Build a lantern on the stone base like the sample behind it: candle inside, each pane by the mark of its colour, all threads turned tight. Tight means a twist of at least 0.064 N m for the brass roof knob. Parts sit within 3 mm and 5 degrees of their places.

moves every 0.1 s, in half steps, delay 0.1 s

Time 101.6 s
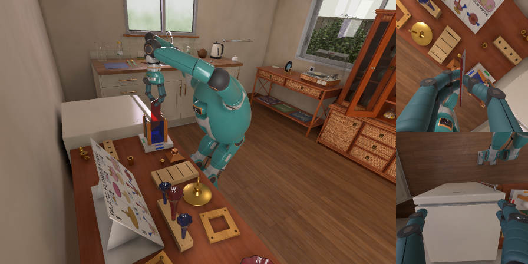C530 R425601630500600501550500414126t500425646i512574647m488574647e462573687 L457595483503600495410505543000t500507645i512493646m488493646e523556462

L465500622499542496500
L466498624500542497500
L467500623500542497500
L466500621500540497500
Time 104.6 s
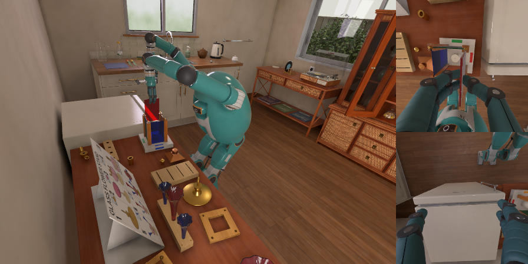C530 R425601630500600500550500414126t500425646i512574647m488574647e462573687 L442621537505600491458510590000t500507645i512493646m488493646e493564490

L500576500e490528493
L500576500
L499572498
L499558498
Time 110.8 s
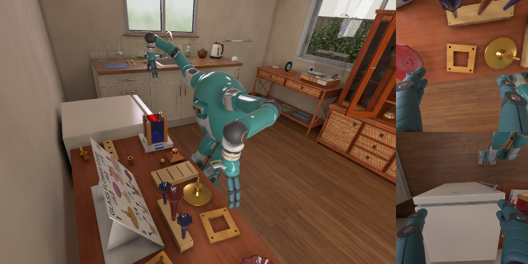C530 R425601630500600500550500414126t500425646i512574647m488574647e462573687 L535637384501600499467501594126t500575645i512426646m488426646e580580444

L500624497e491514494
L499618498500502503500
L500612500
L500594500
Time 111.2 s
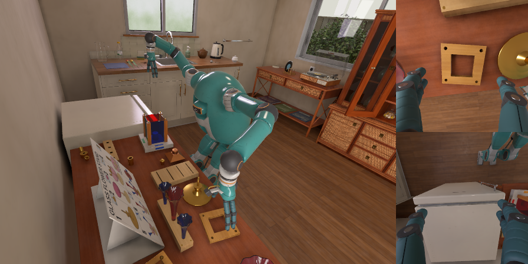C530 R425601630500600500550500414126t500425646i512574647m488574647e462573687 L536663384501600500468501595126t500575645i512426646m488426646e578584443

L499568498
L499540498
L498516501500502500500
hold
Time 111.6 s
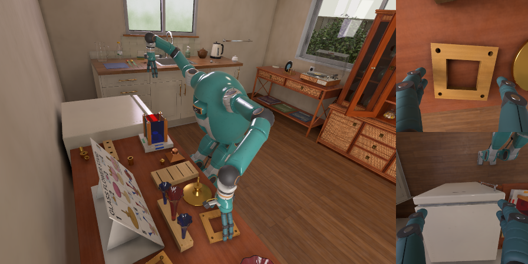C530 R425601630500600500550500414126t500425646i512574647m488574647e462573687 L536676384501600500468501595126t500575645i512426646m488426646e575589441

hold
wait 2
L501508502
L503516500
L501522502
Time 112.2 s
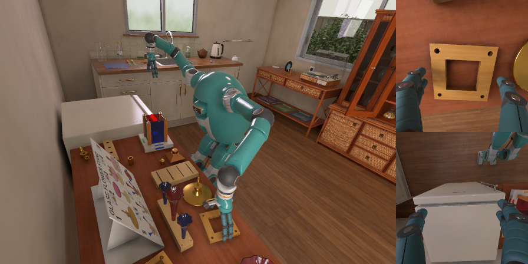C530 R425601630500600500550500414126t500425646i512574647m488574647e462573687 L536677384501600500469501595126t500575645i512426646m488426646e575589441

L500522500
L500514500
hold
hold
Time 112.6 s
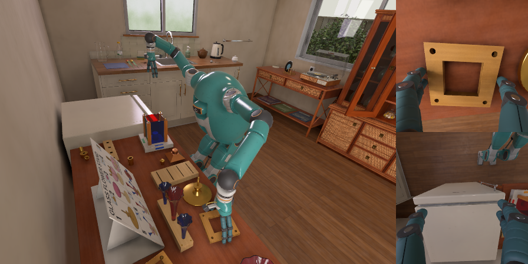C530 R425601630500600500550500414126t500425646i512574647m488574647e462573687 L536681384501600500469500595126t500575645i512426646m488426646e573591441

Lt500496500i500505500m500505500
Lt500495500i500506500
Lt500495500m500505500
Lt500498500i500505500m500499500
Lt500497501i500503501m500503501
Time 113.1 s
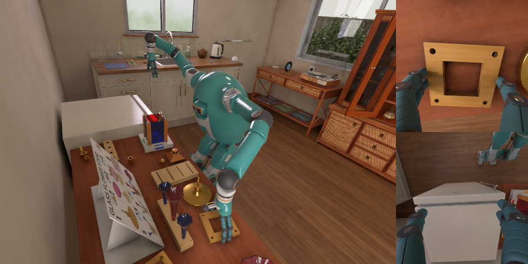C530 R425601630500600500550500414126t500425646i512574647m488574647e462573687 L536681384501600500469500595124t500572645i512431646m488430646e573591441

Lt500490504i500508503m500509503
Lt500483505i500512504m500514504
Lt500483504i500513503m500513503
L500498500t500483504i500514503
L500486500
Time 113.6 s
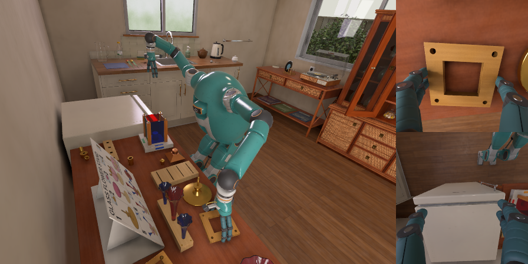C530 R425601630500600500550500414126t500425646i512574647m488574647e462573687 L536681384501600500469500595121t500570646i512432647m488432647e573591441

L500468500
L501442502500498500500i500513503
L501420502
L501398502
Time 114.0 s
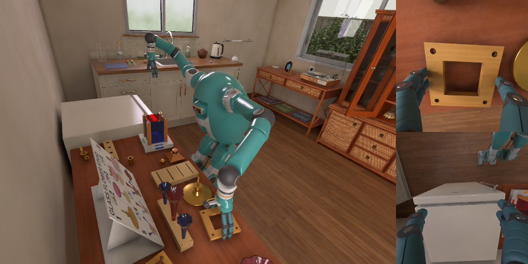C530 R425601630500600500550500414126t500425646i512574647m488574647e462573687 L536672384501600500468501595121t500570646i512432647m488432647e577587442

L501382502500498500500
L501376502
L499378506503498500500
L489388521
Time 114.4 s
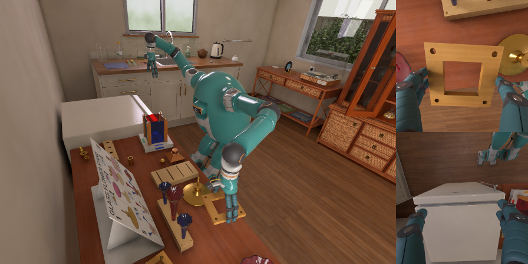C530 R425601630500600500550500414126t500425646i512574647m488574647e462573687 L536650384500600499467501594121t500570646i512432647m488432647e581583444

L476402541500498500500
L459430569
L445460589502498499500
L436484601502498499500
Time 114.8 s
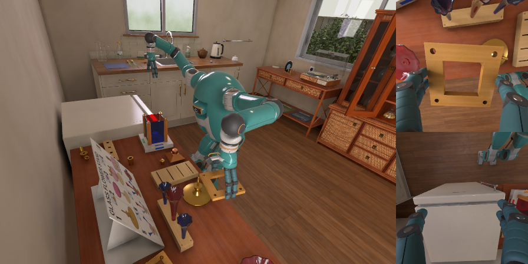C530 R425601630500600500550500414126t500425646i512574647m488574647e462573687 L529628395500600499466501594121t500570646i512432647m488432647e584579446

L434496605502498499500
L434500605
L433500606500498500500
L433500606e475490497
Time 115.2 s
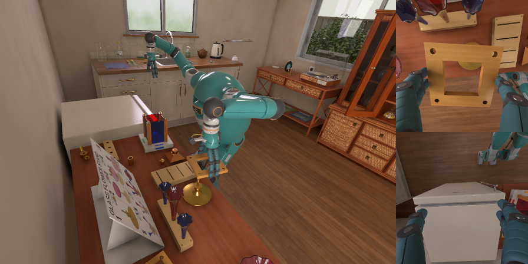C530 R425601630500600501550500414126t500425646i512574647m488574647e462573687 L517627415501600499465501594121t500570646i512432647m488432647e584578446

L434500605503498500500
L434498605503496500500
L435502607
L434500605
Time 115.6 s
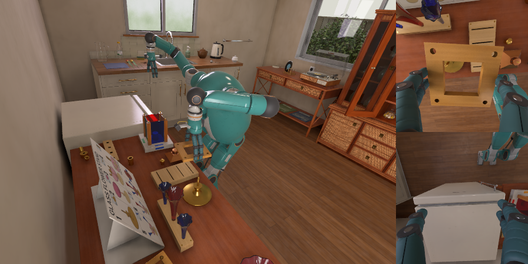C530 R425601630500600500550500414126t500425646i512574647m488574647e462573687 L503627437501600499463501593121t500570646i512432647m488432647e576576445

L434500605500498500500e429486496
L434500605e420482500
L434498605501498502500e414484505
L434498605501498502500e406486511
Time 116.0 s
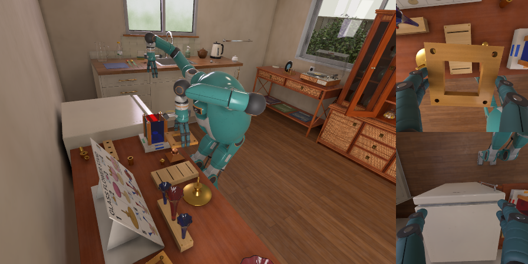C530 R425601630500600501550500414126t500425646i512574647m488574647e462573687 L488627460501600499462501592121t500570646i512432647m488432647e561574444

L434500605e400488518
L434500605500498500500e399484526
L434500605501496502500e399482536
L433498606
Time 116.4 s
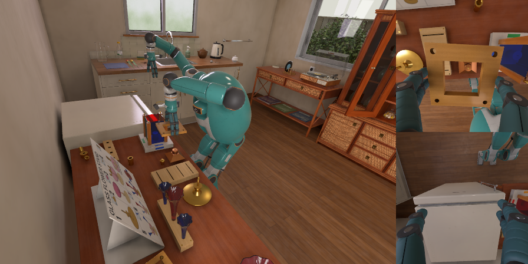C530 R425601630500600501550500414126t500425646i512574647m488574647e462573687 L472627486501600499460501592121t500570646i512432647m488432647e534569450

L435498607
L435500607500498500500
L436500604
L438502597501498502500e417492573
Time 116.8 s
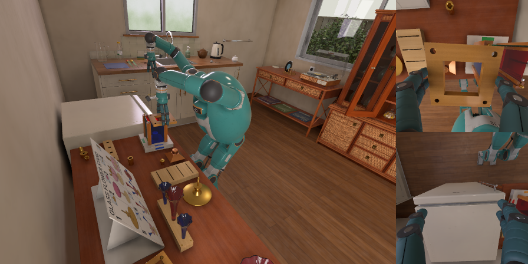C530 R425601630500600501550500414126t500425646i512574647m488574647e462573687 L460627506501600499458501591121t500570646i512432647m488432647e517568458

L445508587
L463518561
L479522536
L491514514
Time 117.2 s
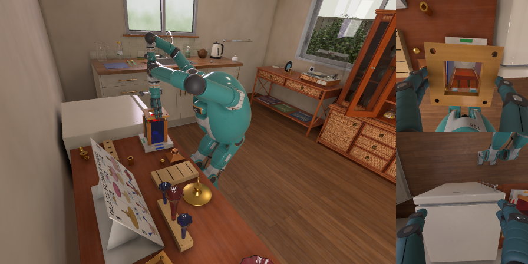C530 R425601630500600501550500414126t500425646i512574647m488574647e462573687 L448629524501600499458501591121t500570646i512432647m488432647e502568472

hold
hold
L500504497501498502500
L501510494
